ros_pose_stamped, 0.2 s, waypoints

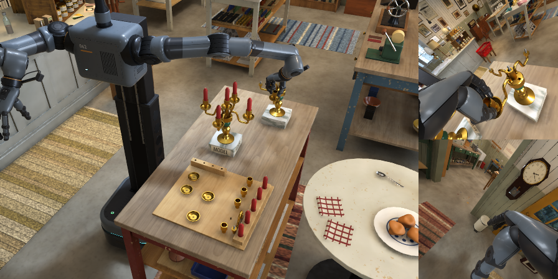R 606 -26 424, 0 0 -100, 100 0 0, 96, tips 17 -13 122, 29 106 123, 6 107 125, -18 107 121. L -224 717 239, -5 2 -100, 54 84 -1, 23, tips 17 -28 124, 25 -66 125, 6 -68 125, -13 -40 66. Base. Camera 1337 959 1205, -73 -27 -63, -35 94 0
right_pose: {position: {x: 0.6061, y: -0.0262, z: 0.4241}, orientation: {x: 0.707, y: 0.707, z: 0.000, w: 0.000}}
right_gripper: {position: 0.0960}
right_thumb: {thumb_x: 0.0169, thumb_y: -0.0127, thumb_z: 0.1219}
right_index: {index_x: 0.0291, index_y: 0.1060, index_z: 0.1235}
right_middle: {middle_x: 0.0056, middle_y: 0.1070, middle_z: 0.1246}
right_ring: {ring_x: -0.0180, ring_y: 0.1068, ring_z: 0.1211}
left_pose: {position: {x: -0.2239, y: 0.7165, z: 0.2386}, orientation: {x: -0.279, y: -0.960, z: -0.003, w: 0.026}}
left_gripper: {position: 0.0227}
left_thumb: {thumb_x: 0.0170, thumb_y: -0.0278, thumb_z: 0.1239}
left_index: {index_x: 0.0252, index_y: -0.0659, index_z: 0.1248}
left_middle: {middle_x: 0.0056, middle_y: -0.0681, middle_z: 0.1245}
left_ring: {ring_x: -0.0131, ring_y: -0.0403, ring_z: 0.0665}
base: {forward: 0.0000, left: 0.0000, turn_left: 0.000}

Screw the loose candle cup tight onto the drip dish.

right_pose: {position: {x: 0.6066, y: -0.0263, z: 0.4238}, orientation: {x: 0.707, y: 0.707, z: 0.000, w: 0.000}}
right_thumb: {thumb_x: 0.0168, thumb_y: -0.0127, thumb_z: 0.1219}
left_pose: {position: {x: -0.2238, y: 0.7170, z: 0.2385}, orientation: {x: -0.358, y: -0.934, z: -0.002, w: 0.024}}
left_gripper: {position: 0.0193}
left_thumb: {thumb_x: 0.0170, thumb_y: -0.0288, thumb_z: 0.1239}
left_index: {index_x: 0.0252, index_y: -0.0649, index_z: 0.1248}
left_middle: {middle_x: 0.0056, middle_y: -0.0671, middle_z: 0.1245}
left_ring: {ring_x: -0.0132, ring_y: -0.0406, ring_z: 0.0663}
